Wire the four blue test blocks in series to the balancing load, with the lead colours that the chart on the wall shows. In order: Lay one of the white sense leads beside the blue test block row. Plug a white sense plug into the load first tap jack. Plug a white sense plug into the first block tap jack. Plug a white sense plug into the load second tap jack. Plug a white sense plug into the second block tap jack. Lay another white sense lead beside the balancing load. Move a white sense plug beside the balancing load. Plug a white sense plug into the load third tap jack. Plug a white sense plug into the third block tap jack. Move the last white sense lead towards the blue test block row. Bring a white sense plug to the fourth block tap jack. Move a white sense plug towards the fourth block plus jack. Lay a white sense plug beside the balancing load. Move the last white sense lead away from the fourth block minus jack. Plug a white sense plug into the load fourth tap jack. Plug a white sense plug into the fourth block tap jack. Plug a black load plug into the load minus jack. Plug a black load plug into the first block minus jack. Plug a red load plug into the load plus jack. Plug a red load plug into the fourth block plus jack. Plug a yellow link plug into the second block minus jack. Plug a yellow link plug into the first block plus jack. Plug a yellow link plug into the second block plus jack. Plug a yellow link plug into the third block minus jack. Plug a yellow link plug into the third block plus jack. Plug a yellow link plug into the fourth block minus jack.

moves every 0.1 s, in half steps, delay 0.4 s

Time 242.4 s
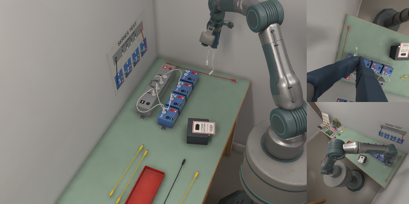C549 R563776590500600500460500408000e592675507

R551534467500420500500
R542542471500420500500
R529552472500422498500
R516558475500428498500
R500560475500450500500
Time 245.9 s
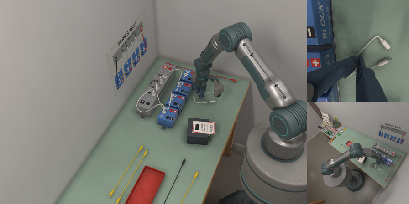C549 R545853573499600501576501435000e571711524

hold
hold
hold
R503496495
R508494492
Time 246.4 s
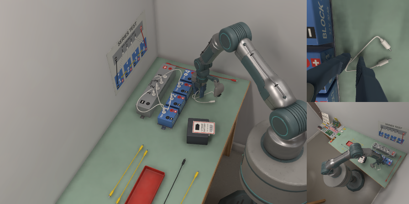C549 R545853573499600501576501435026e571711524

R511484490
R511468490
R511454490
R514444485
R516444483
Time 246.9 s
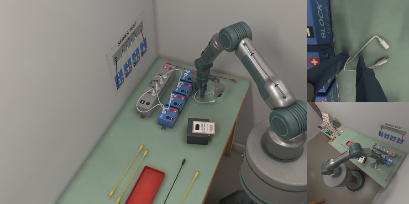C549 R546852572499600501576501435026e571710524

R519452482
R516468485
R508484492
R501494496
hold
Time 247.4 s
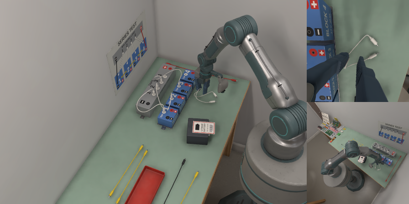C549 R549841569499600501576501435026e574700520

hold
R501496496500500500534
hold
hold
R500498498
hold
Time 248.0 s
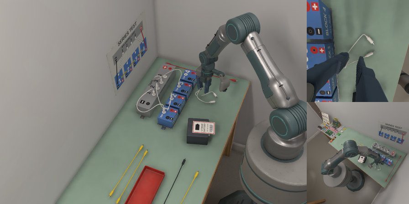C549 R551838568499600501576501435026e576696518

hold
R498494500
R493490503
R490482506
R490470508
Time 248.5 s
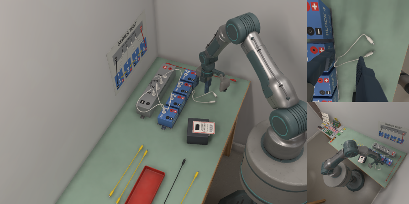C549 R551838568499600500576501435060e576696518

R492460506
R496452501
R499460498
hold
hold
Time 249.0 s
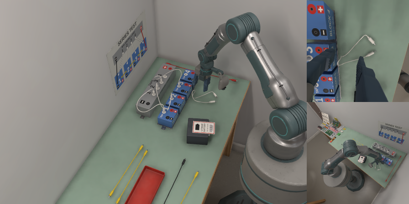C549 R549835570499600501576501435060e576695517

R500498498
hold
R508500500500494498466
R519510505499484494500
R527518508499470487500
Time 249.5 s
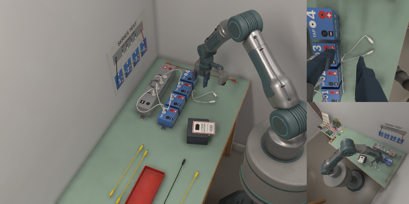C549 R548828570499600501576501435060e577691515

R529520509498454483500
R526518510497444479500
R529518509497440477500
R528520511497438477500
R528522511497438477500
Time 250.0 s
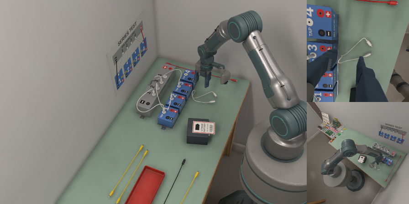C549 R552830571504600500583497444044e577693517

R526522510497440477500
R523524507499440477500
R521528507499448479500
R523536507500460484500
R525542508500476490500
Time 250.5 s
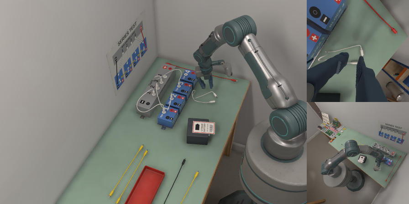C549 R559836575523597504597478494026e573700519

R521540507
R514528503502498500500
hold
hold
R500496498500500500500
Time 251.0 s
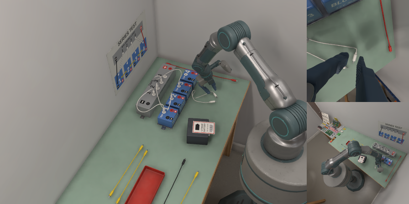C549 R564845578535593514587463533026e569708521

hold
hold
R502508499500500500492
R504520499
R506526501
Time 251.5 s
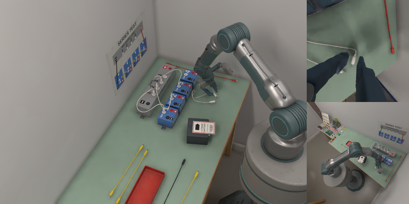C549 R566849578535593515586462534026e569710522

R506524501502500500492
R506524499
R507524497
R504514499
R506510499500500500495
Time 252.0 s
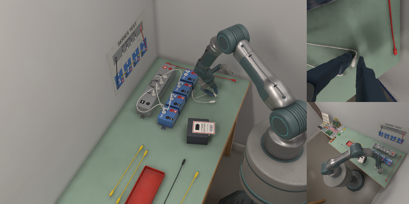C549 R567853579535593514586462534018e569714524

R506510499
hold
hold
R502480500
R497448505503498503500
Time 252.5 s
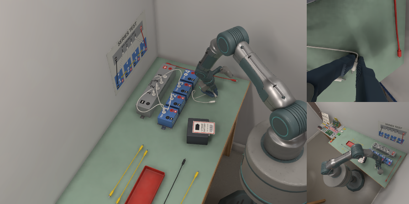C549 R567857579534593514587463534009e569717525

R481420518510488519500
R466414523518476537500
R458426529523470551500
R453442532525466557500
R448454535529466560500
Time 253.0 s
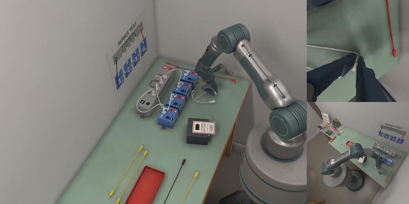C549 R567851580533593516587464534008e570713524

R446458538533468559500
R444462538536470558500
R445464542538470558500
R443466542539470561500
R445468540543472562500
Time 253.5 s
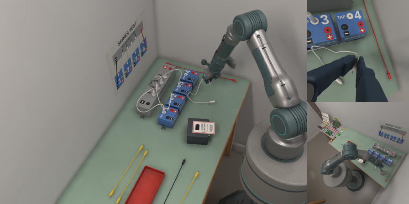C549 R555835589481590539584495554008e583694520

R446472538545472560500
R448476537546472558500
R451482534547474554500
R452488530545478546500
R457502527538484532500
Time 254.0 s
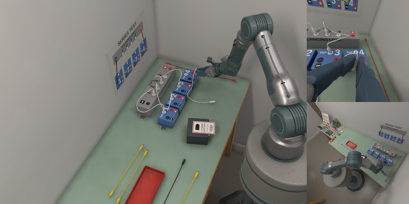C549 R541826600431551552565511575008e593704529

R461514524526490519500
R469526517514494510500
R476530513
R488522505
R496508501
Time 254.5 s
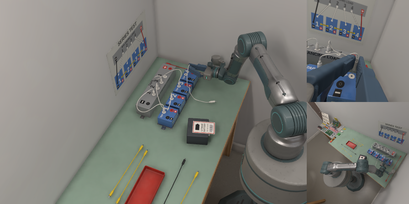C549 R528824609411503545545501589008e595734539

hold
hold
hold
R499504496
R499510496
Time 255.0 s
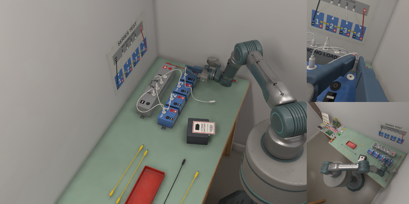C549 R524829611410499543543499590008e593746539

R499514496
R501512496
hold
hold
R501498496
hold
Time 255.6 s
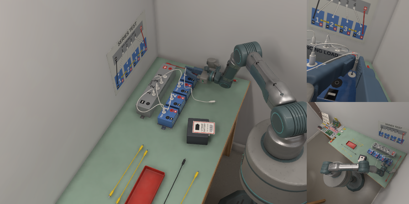C549 R524832611410499543543499590008e592749539

hold
R501502496
R501508496
hold
hold
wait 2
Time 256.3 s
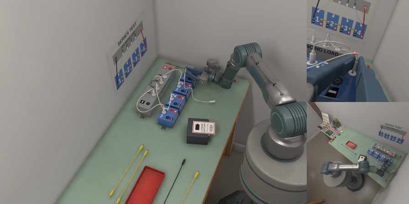C549 R524833611410499543543499590008e592750539

R501496496500500500510
hold
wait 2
R500494498499500496500
R495496503491500479500
R490496506481500460500
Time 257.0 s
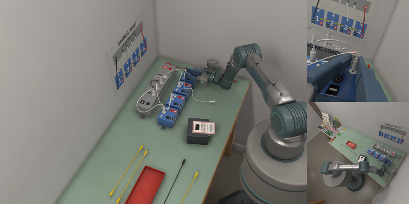C549 R524834611410499543543499590018e592751539

R489496504475500451500
R494500501475500449500
R497502497476500447500
R500500498477500449500
R503496497485500468500
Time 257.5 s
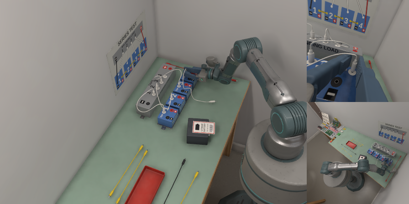C549 R522834612412519543543499590018e591742539

R501496496493500486482
hold
hold
hold
hold
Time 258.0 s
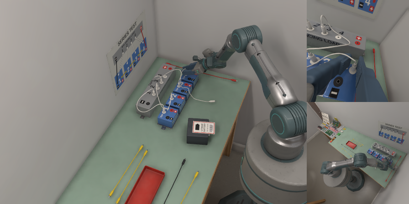C549 R522835612426556536543499590018e587722534

hold
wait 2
R499470496
R493442494
R478414491500494500500
R459410484500488500500
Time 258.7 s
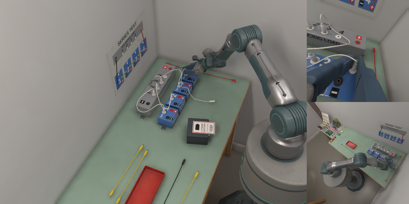C549 R522835612426557536543499590010e586722534

R429420479500484500500
R406442473500482502500
R394472471501482502500
R398502470501482502500
R420532475501486502500
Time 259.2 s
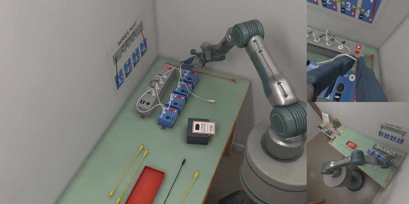C549 R517820611425557533540499592010e585711530

R449548482500492500500
R476550490500496500500
R491540494
R501522496
hold
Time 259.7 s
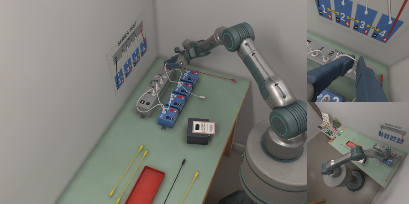C549 R493816605421557522526499597010e574715527

hold
hold
R499504498
R499510498
R499514496
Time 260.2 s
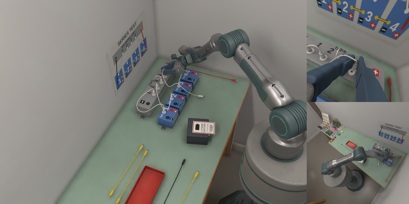C549 R489825604420557520524499597010e572723528

R501512496
hold
R501500496
hold
hold
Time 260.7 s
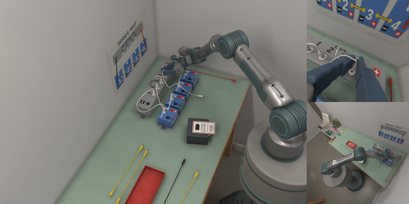C549 R489827604420557520524499597010e571725529

hold
R501512496
R501524496
R501526496
R503526497500500500500
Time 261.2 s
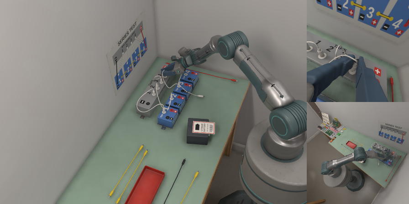C549 R489828604420557520524499597010e571726529

R501526496
R501522496
hold
hold
hold
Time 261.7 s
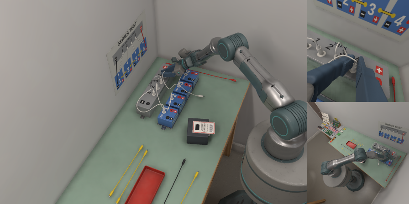C549 R489831604420556520524499597010e571729530

hold
hold
R500514498
R500506498
R500500498
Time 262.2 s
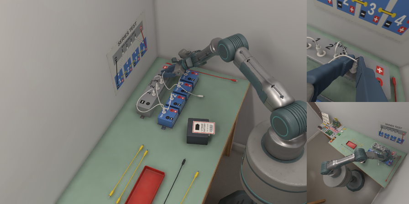C549 R489832603419556520524499597010e571730530

R500496498
R501494496
hold
hold
hold
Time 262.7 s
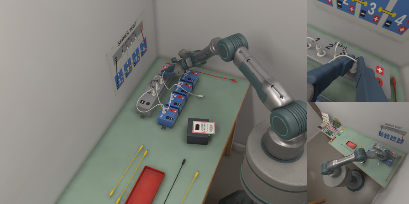C549 R489832603420556520524500597010e571729530

hold
R502494499500500500512
hold
R502496499
hold
hold
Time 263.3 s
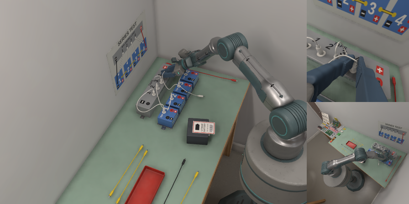C549 R489832603420556520524499597010e571728529

hold
R507492497
R517484498
R530474495
R542466489
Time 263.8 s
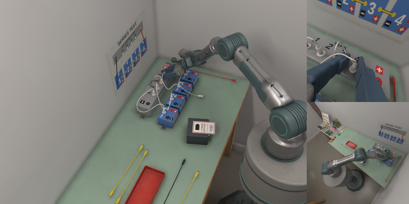C549 R489831604420556520524499597022e571728530

R547456484
R548450481500502500500
R551444475499506494504
R557438466501512486500
R564432458508516475500
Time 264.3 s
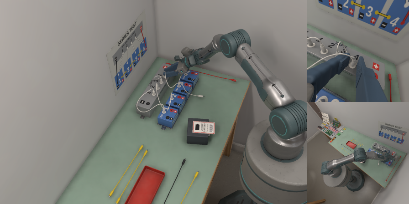C549 R495827603420556520524499597022e574723530

R570434449513520464500
R578460438514520450500
R589504427509516438500
R590550425504512433500
R582588433498510430500
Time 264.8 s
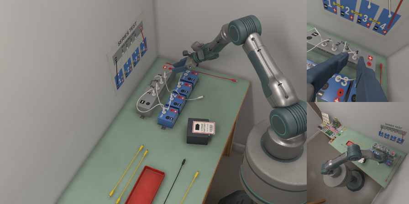C549 R509813597427562528532495595026e580700522

R571612443496508429500
R563620453498504432500
R553612465497502444500
R540598481496504464500
R528580494496504483500
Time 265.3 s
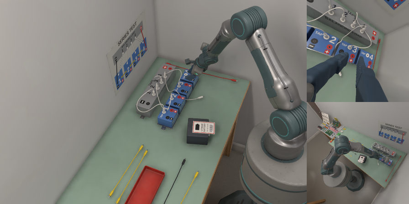C549 R530817581470587540535470589026e576683508

R516560502
R509536504
hold
R500500498
hold
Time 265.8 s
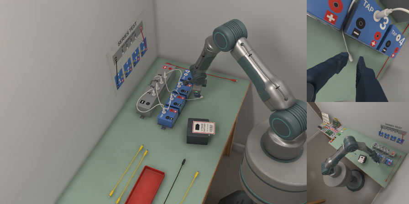C549 R542844575508592537524462589026e563701513

hold
R500480490500494498500
R500464482502486499500
R500460482504474499500
R502472482504464499500
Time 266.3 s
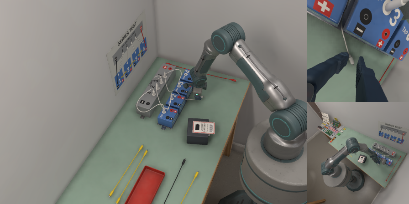C549 R543849576509592537524462589026e562705515

R502478484504458501500
R502482482502458500500
R505488481498458500500
R504498484496460499500
R502514492496468499500
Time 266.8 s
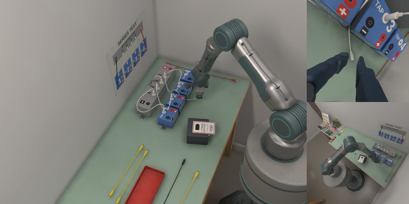C549 R542843573503591540508459591026e564699513

R500530500496476499500
R496538507498486500500
R497536512
R499522506
R500506500
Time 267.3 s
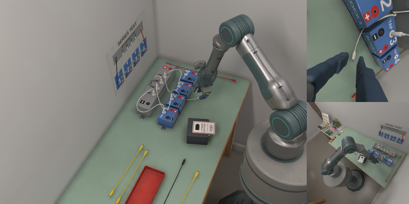C549 R543842570490592538476460589026e569695514

hold
hold
R500510502500500500492
R498522508
R498528508
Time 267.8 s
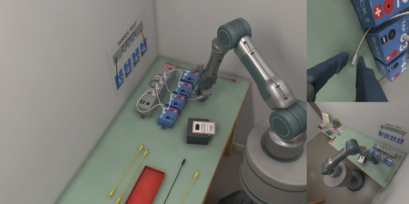C549 R542849572488592536470462587026e568702517

R499524504500500502489
R500522502
R500524502
R500516502
R500512502502500500495
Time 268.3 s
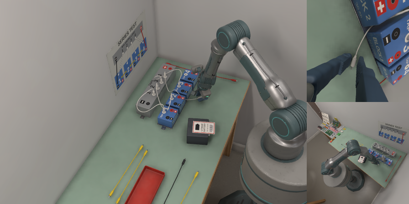C549 R542853574488592536470462588018e567706519

hold
hold
hold
R497484505
R498456510498502501500
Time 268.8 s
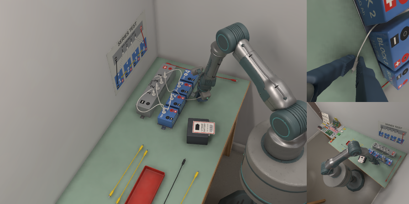C549 R542857574488592536471462588009e567709521

R494426515489510512500
R492414517479520526500
R488422524466526537500
R485440527456526545500
R480452530458522554500
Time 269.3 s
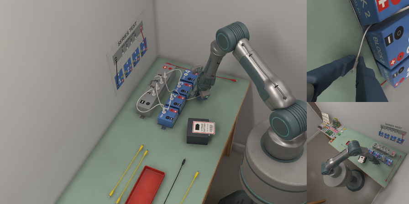C549 R541853575488593536471462588008e568706520

R478456532467518562500
R475460535478518569500
R476464540485518571500
R478468542495520573500
R479468544501522572500
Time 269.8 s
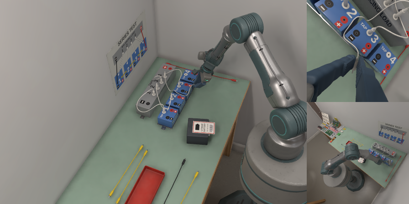C549 R538836582462592513499485599008e582699523

R483472545508526570500
R483474545515530567500
R484480550522534565500
R483486554525534557500
R482502549523524540500
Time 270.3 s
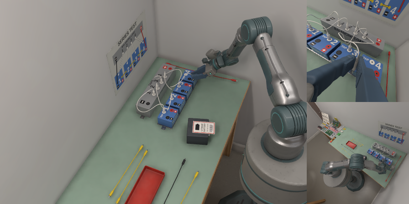C549 R532828593418555514518503598008e595712533

R480516542519514525500
R481528528512508511500
R485532513
R491520502
R497508497
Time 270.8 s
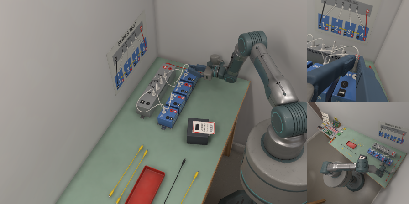C549 R527824606409506541541501591008e595735539

R499500498500500500500
hold
hold
R501496496
hold
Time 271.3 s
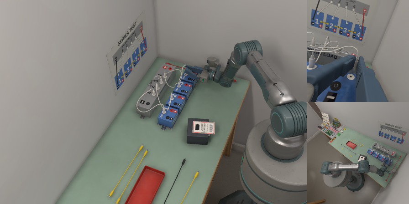C549 R524829611410499544544499590008e592746539

hold
R501502496
R501508496
R501514496
R501512496
